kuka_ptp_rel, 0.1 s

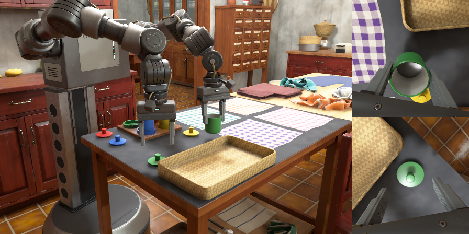R joints 108 15 -130 73 -60 26 -164, 631 -222 76, 0 0 -100, -74 -67 0, 75. L joints 102 -9 -127 45 -63 33 120, 675 44 81, 8 -4 -100, -50 -87 0, 59. Torso joints 642. Base. Camera 1182 -866 418, -57 76 -30, 80 59 -1

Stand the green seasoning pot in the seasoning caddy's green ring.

R: PTP_REL {A1 -0.02, A2 -0.01, A3 -0.03, A4 -0.08, A5 0.01, A6 0.05, A7 -0.06}
L: PTP_REL {A1 1.54, A2 0.96, A3 1.50, A4 2.85, A5 -0.76, A6 -0.71, A7 -0.28}
L: GRIP(49.5)
